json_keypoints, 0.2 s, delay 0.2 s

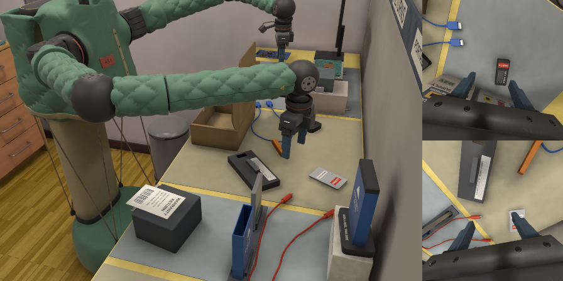R 952 -265 129, -1 0 -100, 25 97 0, 80. L 749 347 147, 0 0 -100, -32 95 0, 73. Base. Camera 1112 -1143 711, -36 76 -54, 91 41 -4
{"right": {"points": [953.2, -265.3, 249.4, 939.5, -313.7, 129.4, 965.0, -216.6, 129.3]}, "left": {"points": [749.7, 346.9, 267.4, 734.1, 390.7, 147.4, 764.1, 302.6, 147.4]}, "base": [0.0, 0.0, 0.000]}

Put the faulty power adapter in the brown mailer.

{"right": {"points": [1031.2, -219.6, 214.5, 1014.5, -267.2, 94.6, 1047.7, -172.4, 94.4]}, "left": {"points": [757.5, 387.8, 214.4, 737.3, 429.4, 94.3, 777.2, 345.3, 94.5]}, "base": [0.1, -0.1, 0.000]}
